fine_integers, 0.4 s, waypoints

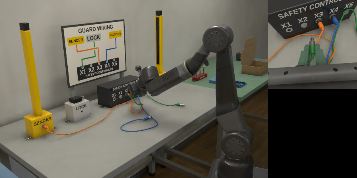R 607 -151 75, 62 -42 -66, -55 -83 1, 12. Base. Camera 4 1111 569, 41 -86 -31, -91 -42 -3
60711,-15139,7493,25464,-7680,11492,1233,0,0,0

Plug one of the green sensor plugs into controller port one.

64272,-11535,5436,26968,-4745,12222,29,-17,5,-1
